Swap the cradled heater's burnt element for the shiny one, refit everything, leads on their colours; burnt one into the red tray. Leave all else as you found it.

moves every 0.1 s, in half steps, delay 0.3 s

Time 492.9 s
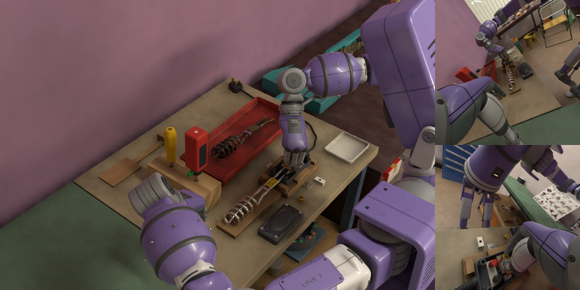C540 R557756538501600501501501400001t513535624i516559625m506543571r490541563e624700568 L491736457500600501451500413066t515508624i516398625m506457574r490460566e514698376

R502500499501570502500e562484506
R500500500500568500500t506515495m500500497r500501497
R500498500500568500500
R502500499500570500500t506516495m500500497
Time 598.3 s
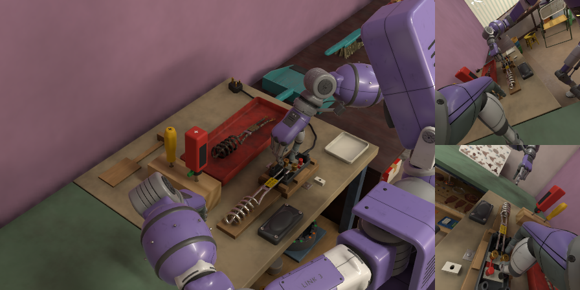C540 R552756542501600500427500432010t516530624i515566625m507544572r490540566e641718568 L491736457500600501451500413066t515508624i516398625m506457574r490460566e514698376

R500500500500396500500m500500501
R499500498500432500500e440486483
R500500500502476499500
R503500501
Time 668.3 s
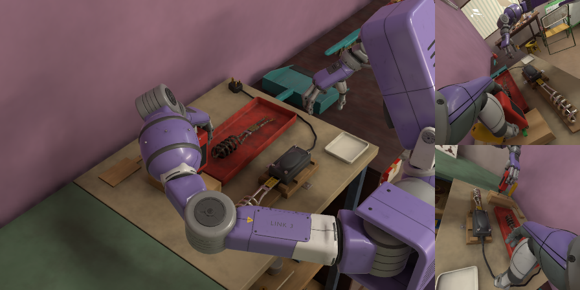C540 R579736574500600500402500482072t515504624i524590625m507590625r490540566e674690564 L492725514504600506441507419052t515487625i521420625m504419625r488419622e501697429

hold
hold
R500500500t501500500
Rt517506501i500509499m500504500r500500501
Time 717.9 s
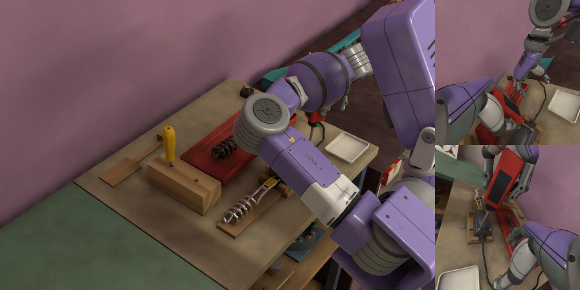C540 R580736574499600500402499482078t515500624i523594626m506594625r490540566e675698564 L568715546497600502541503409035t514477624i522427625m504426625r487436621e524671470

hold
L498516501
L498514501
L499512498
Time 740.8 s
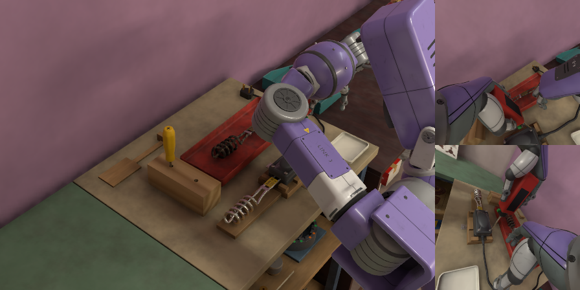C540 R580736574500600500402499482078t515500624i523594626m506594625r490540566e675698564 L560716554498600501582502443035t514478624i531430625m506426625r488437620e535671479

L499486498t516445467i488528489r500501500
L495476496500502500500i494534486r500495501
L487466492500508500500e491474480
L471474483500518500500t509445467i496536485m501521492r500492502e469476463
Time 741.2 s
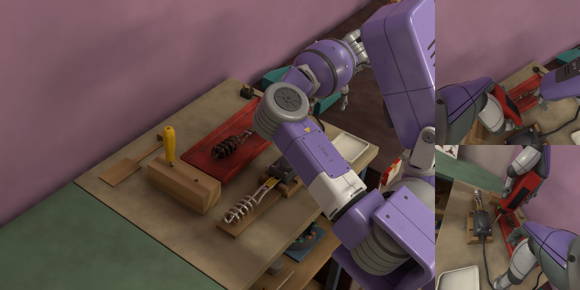C540 R580736574500600500402499482078t515500624i523594626m506594625r490540566e675698564 L560715554498600501582502443035t513476624i525427626m504425625r487438621e535671479

L456488475500526500500i495536485r501496501e446494450
L444498468500532500500m501520493r501501500e432512440
L440498466500536500500e431514431
L439498464500538500500t506445468r501499500
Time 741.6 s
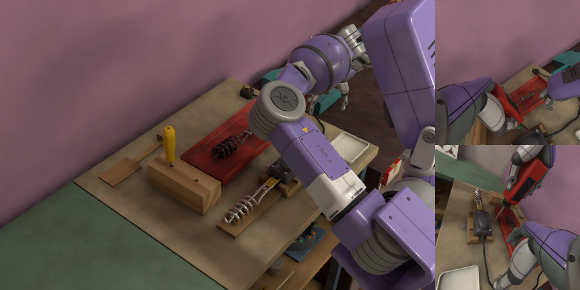C540 R580736574499600500402499482078t515500624i523594626m506594625r490540566e675698564 L556710551498600501577503436035t517477624i522427626m503427624r487436621e532667475

L439496464500538500500r500496501
L437498466500536500500
L437498466500536500500r501498500
L440498466500536500500
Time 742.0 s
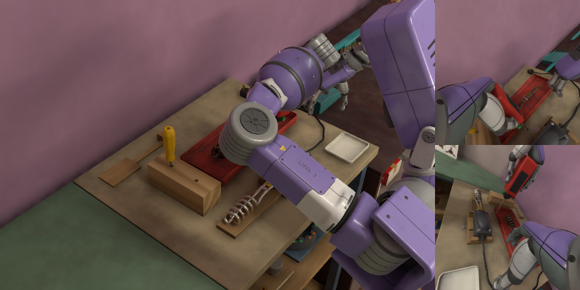C540 R580736574499600500402499482078t515500624i523594626m506594625r490540566e675698564 L543710544498600502557503418035t518477624i523427626m503427624r487437621e518670461

L439498464500538500500t506445468r501500500
L440496466500536500500r501503499e475522439
L438496467500536500500
L437498466500536500500t506445468r501502500
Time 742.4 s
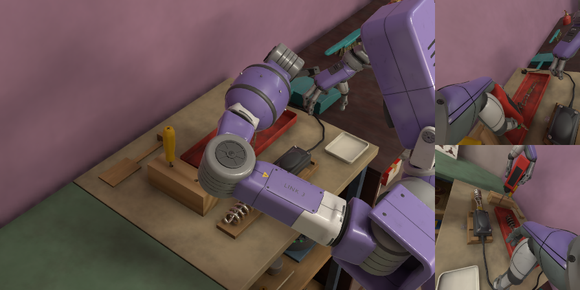C540 R580736574499600500402499482078t515500624i523594626m506594625r490540566e675698564 L530710536499600503532503405035t517477624i523427626m503427624r487436620e508677446

L439498464500538500500
L440498466498538501500t505445468r501500500
L440498466498536501500r501496501
L437498466500536500500
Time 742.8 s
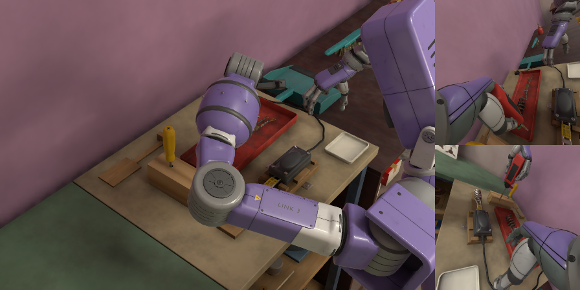C540 R580736574499600500402499482078t515500624i523594626m506594625r490540566e675698564 L516709528500600504505504400035t517477624i523427626m503427624r487437621e503683433

L437498466500538500500r501501500
L444498468500536500500r501504499e498504497
L449498472498532501500
L461502478499524503500
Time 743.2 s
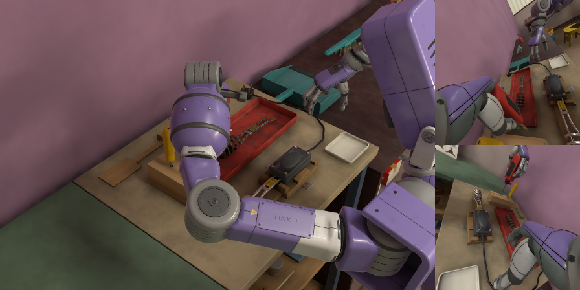C540 R580736574499600500402499482078t515500624i523594626m506594625r490540566e675698564 L503709521501600503478504402035t514477624i524427626m503426625r487435621e502688428

L475508485501516502500
hold
L496502498
L500498500498500501500
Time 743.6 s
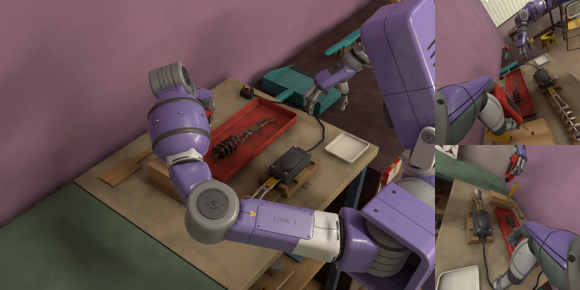C540 R580736574499600500402499482078t515500624i523594626m506594625r490540566e675698564 L494710515501600503458504409035t514477624i523427626m503426625r487435621e501689428

hold
hold
hold
L501502502498500497500
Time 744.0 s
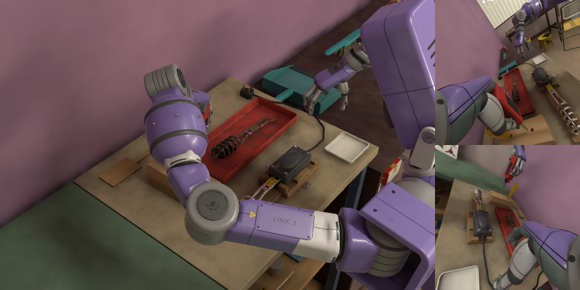C540 R580736574500600500402499482078t515500624i523594626m506594625r490540566e675698564 L493711514501600503456503410035t514477624i523427626m503426625r487435621e501690428

L501508502495498493500
L498512501494498492500
L498510501
L500508500498500497500
L500508500
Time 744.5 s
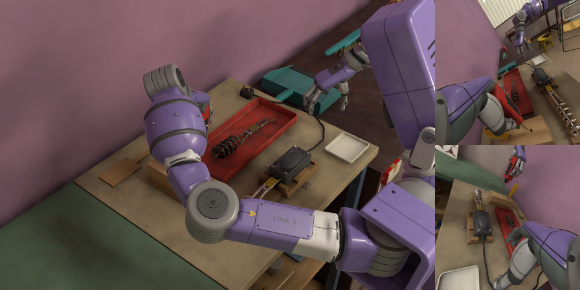C540 R580736574500600500402499482078t515500624i523594626m506594625r490540566e675698564 L493712514504600501457503410035t514477624i523427626m503426625r487435621e501690429

L500508500
L500510500
L500508500
L500504500
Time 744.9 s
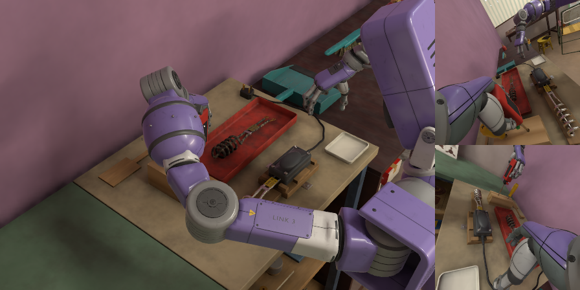C540 R580736574500600500402499482078t515500624i523594626m506594625r490540566e675698564 L493714514507600499457502410035t514477624i523427626m503426625r487435621e501691430

hold
hold
L500514500
L500532500
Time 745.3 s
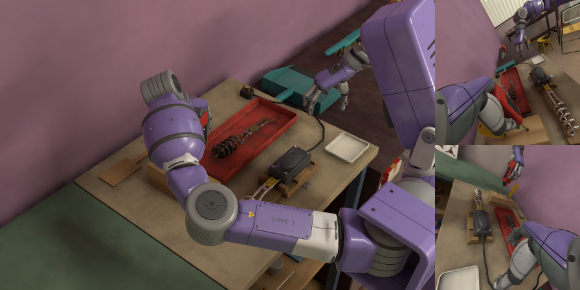C540 R580736574500600500402499482078t515500624i523594626m506594625r490540566e675698564 L493716515507600499457502410035t514477624i523427626m503426625r487435621e501692430

L499544498i497536484r502503499
L500548500
L502542499
L502536499e499512491
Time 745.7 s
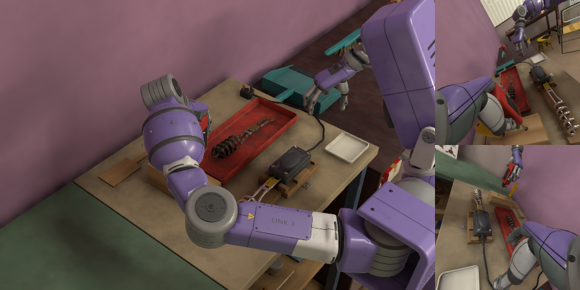C540 R580736574499600500402499482078t515500624i523594626m506594625r490540566e675698564 L493720515507600499457502410035t514477624i523427626m503426625r487435621e501694429

L500520500e500502493
L500504500
hold
hold
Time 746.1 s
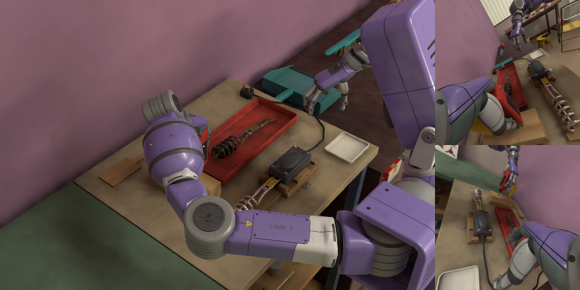C540 R580736574500600500402499482078t515500624i523594626m506594625r490540566e675698564 L493730514507600499457502410035t514477624i520427625m503426625r487435621e501699427

L500500500t502468489i500519495m501511497r501502499
Lt499500500i500501500m500501500r500501500
Lt500501500i500499500m500499500r500499500
Lt500501500i499498500m500498500r500498500
L500500500t500500499i499498500m500498500r500496500
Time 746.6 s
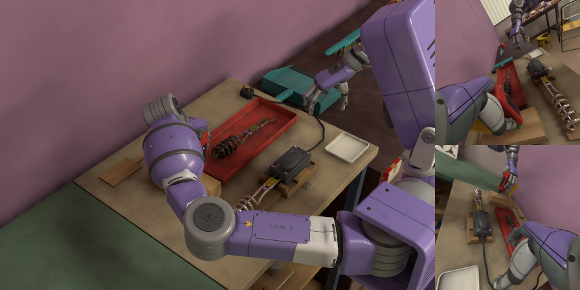C540 R580736574500600500402499482078t515500624i523594626m506594625r490540566e675698564 L493730514507600499457502410035t514477624i520427625m503426625r487435621e501699427

Lt500501499i499498500m500498500r500496500
Lt501509499i500491500m500492500r500486500
Lt501513500i501486499m500489500r500482500
Lt501509500i501489499m501492500r501484500
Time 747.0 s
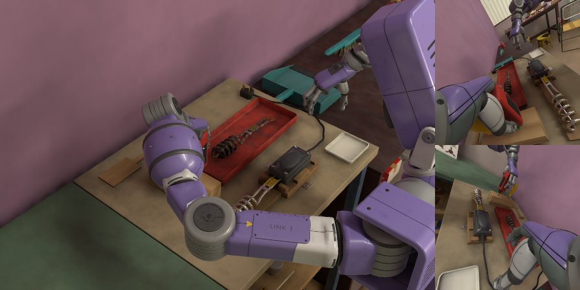C540 R580736574499600500402499482078t515500624i523594626m506594625r490540566e675698564 L493730514507600499457502410041t514480624i520425625m503424625r487434621e501699427

Lt501503501i501497500m501498500r501494500
Lt500498500i500504500m500502500r501500501
Li500506500m500504500
L500492500t500498500i500504500
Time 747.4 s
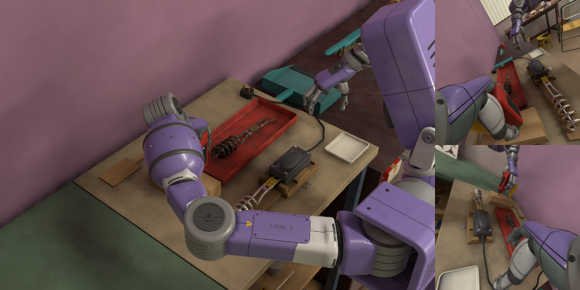C540 R580736574500600500402499482078t515500624i523594626m506594625r490540566e675698564 L493730515507600499457502410062t515491624i521413625m503414625r487417621e501699427

L500478500
L500460500
L500446500
L500436500
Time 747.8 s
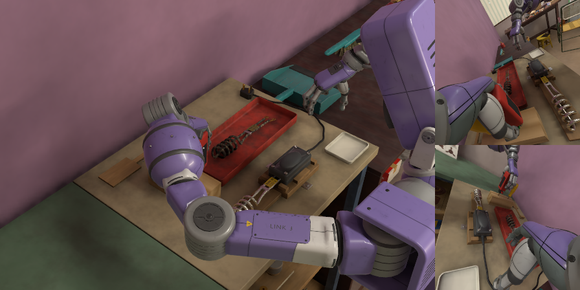C540 R580736574500600500402499482078t515500624i523594626m506594625r490540566e675698564 L493730514507600499457502410057t515489624i521417625m504417625r488417622e501698427

L500432500
L500432500
L500434500e505462514
L511450495
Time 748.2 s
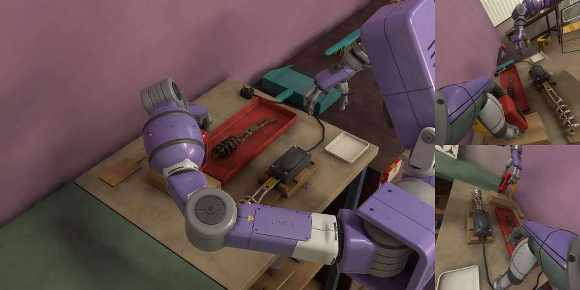C540 R580736574500600500402499482078t515500624i523594626m506594625r490540566e675698564 L493719514507600499457502410056t515488624i521418625m504418625r488417622e501694429

R500500500 L530474484
L553490468
L576494455
L590494448e497504432
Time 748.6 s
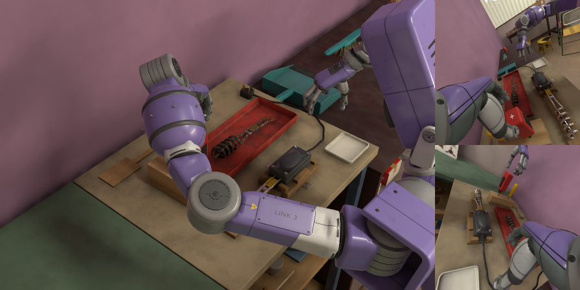C540 R580736574499600500402499482078t515500624i523594626m506594625r490540566e675697564 L494705514507600499457502410056t515488624i521418625m504418625r488417622e502687432

L595492447e500496437
L582494453501500497500
L564496463
L540498477
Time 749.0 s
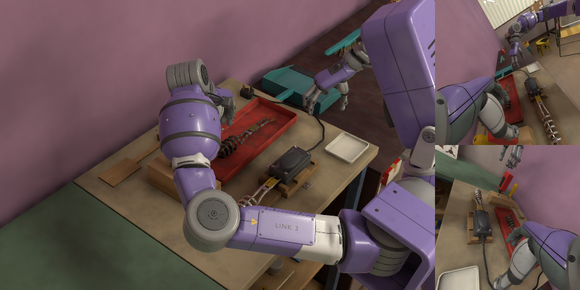C540 R580736574500600500402499482078t515500624i523594626m506594625r490540566e675698564 L509704506506600499457502410056t515488624i521418625m504418625r488417622e501688420

L516498491
hold
hold
hold
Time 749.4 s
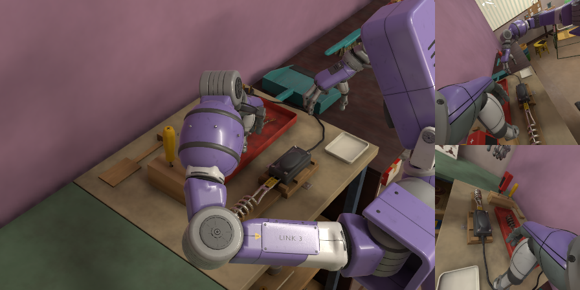C540 R580736574499600500402499482078t515500624i523594626m506594625r490540566e675698564 L523703498507600500458502409056t515488624i521418625m504418625r488417622e502688412

hold
hold
hold
hold
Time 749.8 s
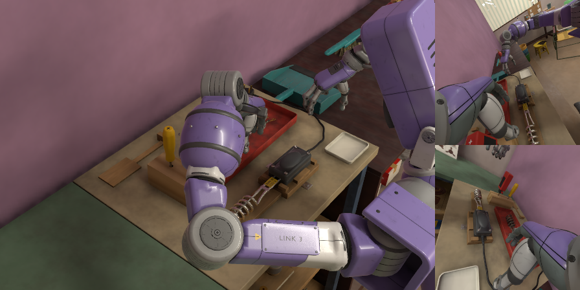C540 R580736574499600500402499482078t515500624i523594626m506594625r490540566e675698564 L523702498507600499458503409056t515488624i521418625m504418625r488417622e502688412

hold
hold
hold
hold
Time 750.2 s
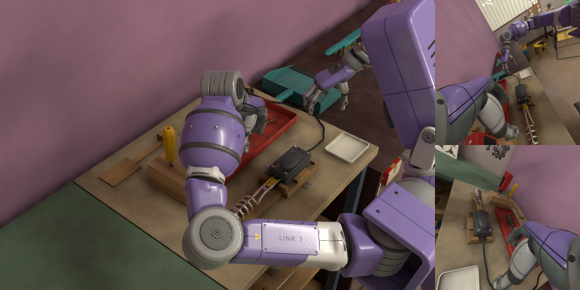C540 R580736574499600500402499482078t515500624i523594626m506594625r490540566e675698564 L523702498507600499458502410056t515488624i521418625m504418625r488417622e502688412

hold
hold
hold
hold
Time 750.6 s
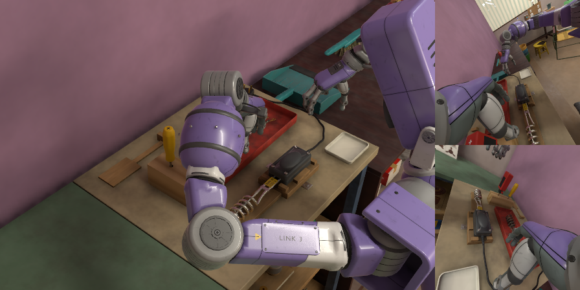C540 R580736574499600500402499482078t515500624i523594626m506594625r490540566e675698564 L523702498507600499458502410056t515488624i521418625m504418625r488417622e502688412

done
